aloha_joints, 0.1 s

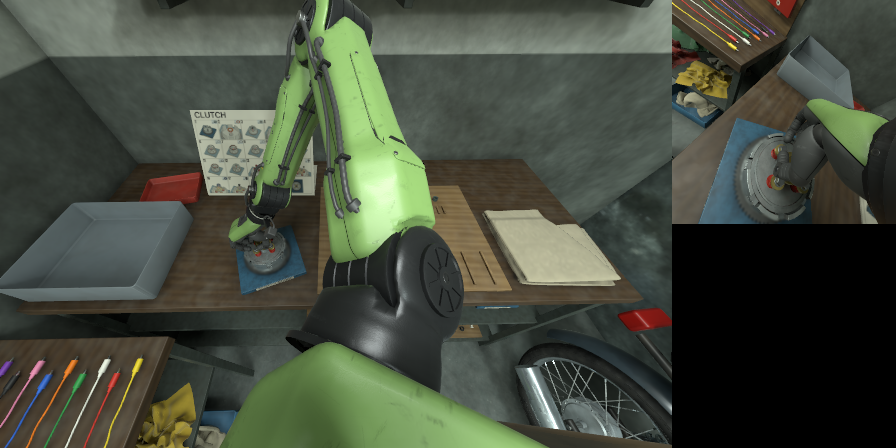R joints -50 128 124 -16 106, 420 -279 93, -7 -4 -100, 89 45 -8, 6, tips 17 32 107, 18 62 108, 7 43 74, -10 41 66. Torso joints 735. Base. Head -66 52. Camera 80 -69 633, 25 -56 -79, -91 -41 0
[-0.865, 2.238, 2.166, -0.288, 1.854, 0.06, 0.017, 0.032, 0.107, 0.018, 0.062, 0.108, 0.007, 0.043, 0.074, -0.010, 0.041, 0.066, 0.735, 0.000, 0.000, 0.000, -1.153, 0.909]

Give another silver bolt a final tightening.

[-0.865, 2.236, 2.166, -0.288, 1.852, 0.02, 0.018, 0.036, 0.107, 0.019, 0.058, 0.108, 0.007, 0.044, 0.073, -0.010, 0.041, 0.066, 0.735, 0.000, 0.000, 0.000, -1.152, 0.909]
